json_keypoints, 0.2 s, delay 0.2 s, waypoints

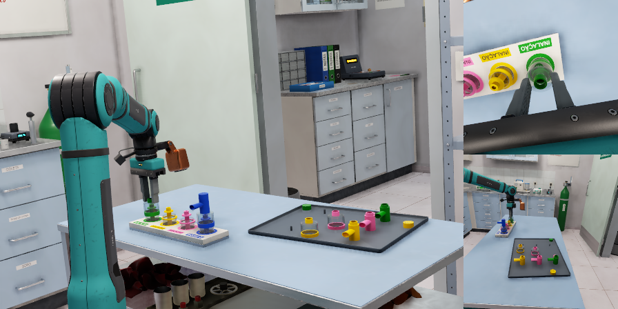R 549 352 88, 0 0 -100, 8 100 0, 33. Camera -708 -1081 530, 74 65 -17, 64 -76 -8
{"arm": {"points": [549.0, 352.0, 208.1, 546.6, 325.7, 88.1, 551.0, 378.1, 88.1]}}

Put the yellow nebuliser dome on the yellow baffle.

{"arm": {"points": [553.6, 333.7, 243.5, 550.8, 303.4, 123.6, 556.2, 363.6, 123.5]}}
